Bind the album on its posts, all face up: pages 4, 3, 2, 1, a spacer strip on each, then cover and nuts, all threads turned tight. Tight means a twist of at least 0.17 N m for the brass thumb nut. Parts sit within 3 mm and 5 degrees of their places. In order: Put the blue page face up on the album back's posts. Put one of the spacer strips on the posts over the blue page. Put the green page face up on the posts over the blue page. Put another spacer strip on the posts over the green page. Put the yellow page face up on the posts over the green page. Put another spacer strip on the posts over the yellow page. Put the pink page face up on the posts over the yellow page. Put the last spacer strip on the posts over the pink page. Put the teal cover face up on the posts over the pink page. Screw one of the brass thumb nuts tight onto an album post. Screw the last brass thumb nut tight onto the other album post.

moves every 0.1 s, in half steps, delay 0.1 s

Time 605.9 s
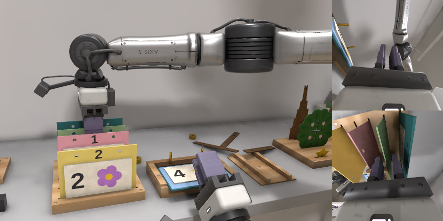C517 R462563403500600500466500594015e543512403 L520560374472443577519418446016e557597261

hold
hold
hold
R501496498
R501478498
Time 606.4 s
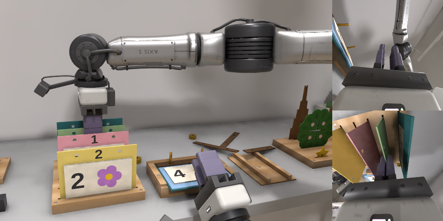C517 R461563403500600501466499594001e543512403 L520560374472443577519418446016e557597261

R501454498
R501428498
R500412500
R502400501498500499500
R509398501494500498500
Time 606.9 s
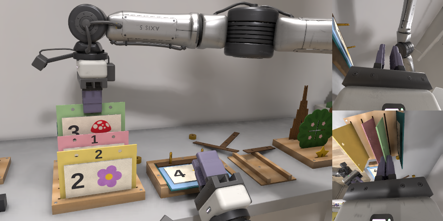C517 R462544403500600500466500594001e543502404 L520560374472443577519418446016e557597261

R530422502483500496500
R553454506473500490500
R564484507466500486500
R567502506462500485500
R565510505462500485500
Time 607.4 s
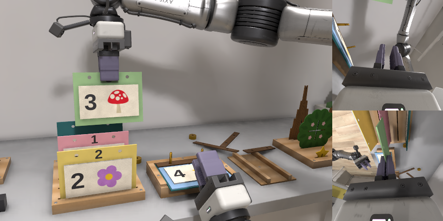C517 R474532404508597476467525591001e551500416 L520560374472443577519418446016e557597261

R567510506463500486500
R567510506463500486500e546526553
R567510506462500485500e547524548
R567508506462500485500e545526544
R567508506462500485500e550522543 L498498503
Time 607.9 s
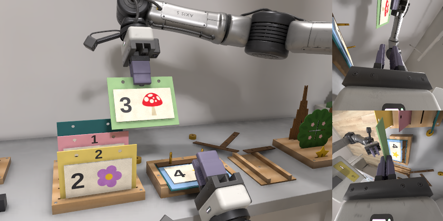C517 R492534405519582446472558577001e564507430 L520560374472443577519418446016e557597261

R566510508463500486500 L493486520
R563506508463500486500 L486468540
R556506508468500487500 L478454558
R544504507475500490500 L475450563
R525502503485500494500 L478456555
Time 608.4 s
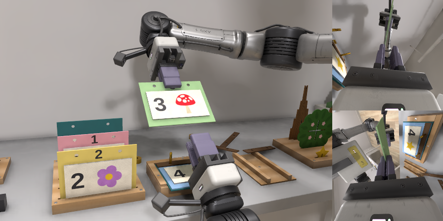C517 R507535407527560425479580556001e576515438 L516551385472443577519418446016e553596274

L484466543
L487474535
L489478529
L493486517
hold
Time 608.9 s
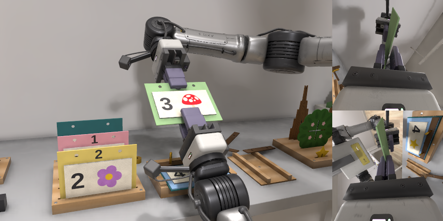C517 R508535407528557423480582554001e577516438 L512544394472443577519418446016e550594284

hold
hold
L500500500500500500484
hold
hold
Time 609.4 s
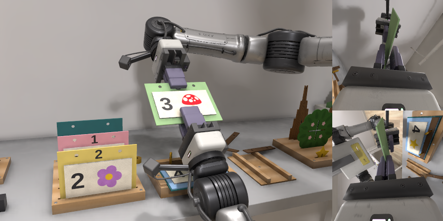C517 R508535407528557423480582554001e577516438 L512544394472443577519418446015e550594284

hold
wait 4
R500500500500500500540
R499498502500500500540
R499498502500500500540
R499498502502500501540
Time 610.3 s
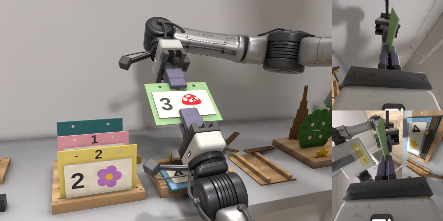C517 R508535407528557423481582554001e576516438 L512544394472443577519418446004e550594284

R500500500502500501540
R499498504500500500539
R493486520
R487476535502500504500e485468497
R489490532511502513500e503466507
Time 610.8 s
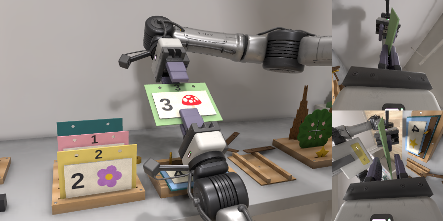C517 R507533410527558423480582554042e575513438 L513545394472443577519418447004e550594284

R497512518520506520500e526478519 L502500501
R507530505524508525500e545492527 L507508497491500496500
R507534497525510527500 L512516494480500493500
R507536497525510527500 L514522490473500490500
R505536496526508526500 L515526489468500489500
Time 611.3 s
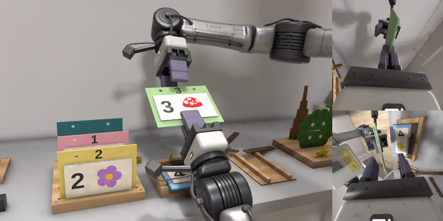C517 R507538413510575435469565570050e585511443 L514547393470452582516412454004e554595281

R507536497526508526500e542518517 L515526489467500488500
R507536497526508526500 L517526490468500487500
R507534497526510526500 L517526490468500487500
R507534497526510526500 L517526490468500489500
R506532499525508527500 L515524489468500489500
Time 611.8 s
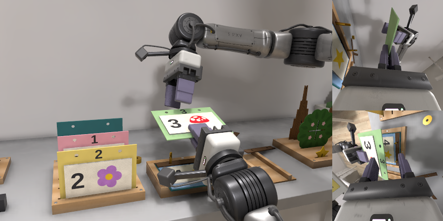C517 R509548412486588455463537585050e596514448 L518554390466482592506402483004e564595279

R504532498525508527500 L517526487468500487500e526500501
R507532497526508526500 L517532487469500488500e522500501
R507532497524508525500 L515540489473500490500
R505524496521506522500 L510542493480500493500
R504520498516506519500 L505540496491500496500
